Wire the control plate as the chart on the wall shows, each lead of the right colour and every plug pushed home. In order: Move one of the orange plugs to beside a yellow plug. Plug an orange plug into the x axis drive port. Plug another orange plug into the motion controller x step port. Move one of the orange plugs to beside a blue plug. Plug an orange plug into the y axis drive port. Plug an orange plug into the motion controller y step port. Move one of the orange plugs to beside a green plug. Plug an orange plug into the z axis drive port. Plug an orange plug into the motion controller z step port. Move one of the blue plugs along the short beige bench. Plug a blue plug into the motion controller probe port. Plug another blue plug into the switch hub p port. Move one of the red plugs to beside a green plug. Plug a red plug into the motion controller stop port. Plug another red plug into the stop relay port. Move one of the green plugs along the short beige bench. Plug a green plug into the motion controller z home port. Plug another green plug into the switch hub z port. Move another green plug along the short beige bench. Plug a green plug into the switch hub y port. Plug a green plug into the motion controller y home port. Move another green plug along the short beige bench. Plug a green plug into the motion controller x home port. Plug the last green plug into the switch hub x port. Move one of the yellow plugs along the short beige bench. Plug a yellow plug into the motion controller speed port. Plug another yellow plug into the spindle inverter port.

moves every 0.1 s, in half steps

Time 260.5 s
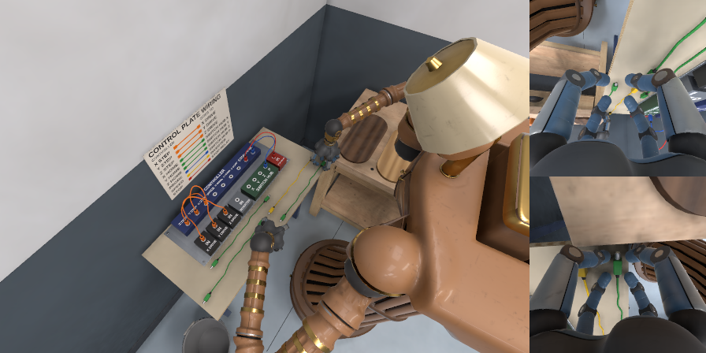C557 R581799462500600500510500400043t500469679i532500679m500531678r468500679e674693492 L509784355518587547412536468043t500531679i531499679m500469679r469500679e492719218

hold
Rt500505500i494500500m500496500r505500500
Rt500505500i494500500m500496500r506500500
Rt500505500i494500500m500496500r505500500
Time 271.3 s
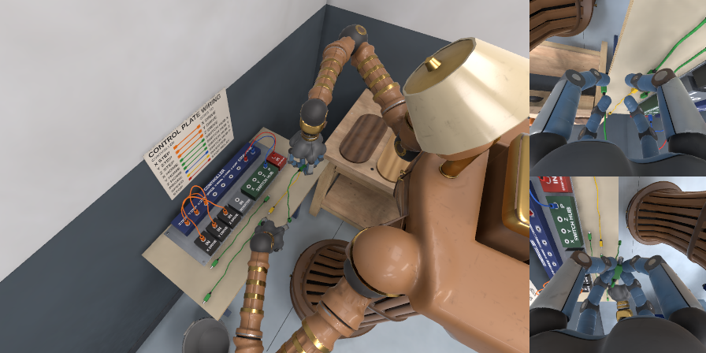C557 R538711395500600500516500401013t500485675i515509675m502517675r487492674e586639488 L509784354518586547412536468043t500531679i531499679m500469679r469500679e492719218

Rt506528478
Rt506528478
Rt506528478 L514504509
Rt506528478 L527514521500502497500
Rt506528478 L542524534500504494500
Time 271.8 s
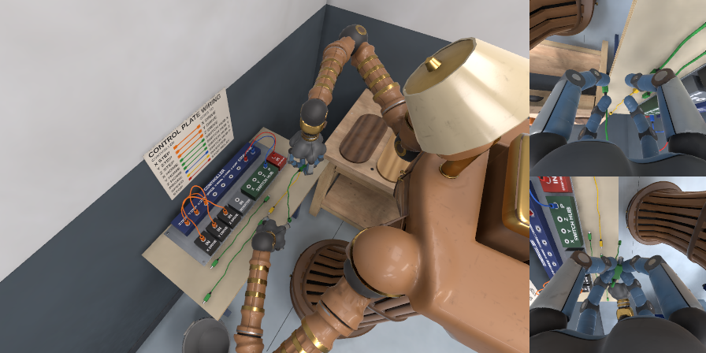C557 R538711395500600500516500401013t500485675i515509675m502517675r487492674e586639488 L512786357519586547412537468043t500531679i531499679m500469679r469500679e491721220

Rt506528478 L550530543499504493500
Rt506528478m484463470 L555530548499504493500
Rt506528478 L553530549500504494500
Rt506528478 L545530546500502494500
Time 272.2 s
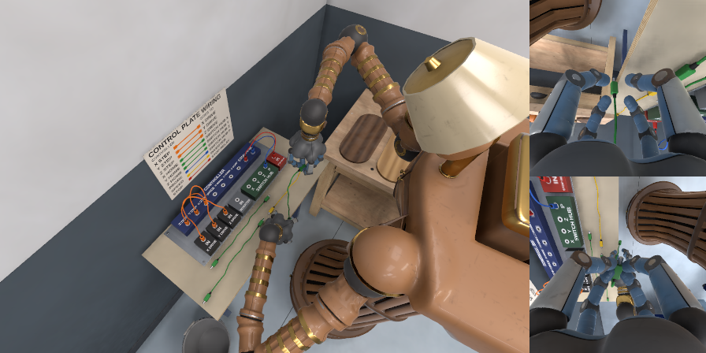C557 R538711395500600500516500401013t500485675i515509675m501517675r487492674e585639488 L523793367525585546414541471043t500531679i531499679m500469679r469500679e488731232

Rt506528478 L535530544500502497500
Rt506528478 L525524536e501536543
Rt506528478 L516516526e503528530
Rt506528478 L508512514t500505502
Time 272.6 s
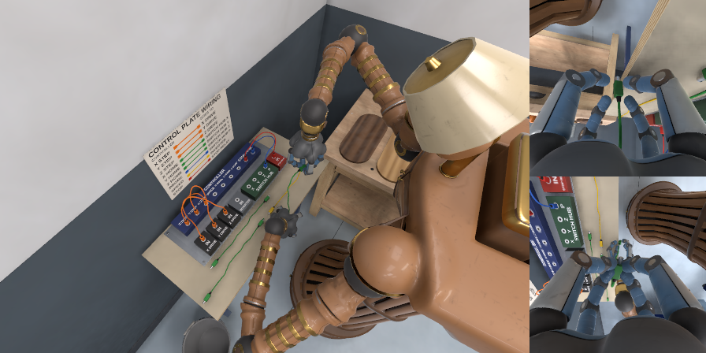C557 R538711395500600500516500401013t500485675i515509675m501517675r487492674e585639488 L528797374527585545414542472038t500526676i531499679m500469679r469500679e488738241

Rt506528478m484463469 Lt500508504
Rt506528478 Lt500510505
Rt506528478 L501504501t500512506
Rt506528478 Lt500513506
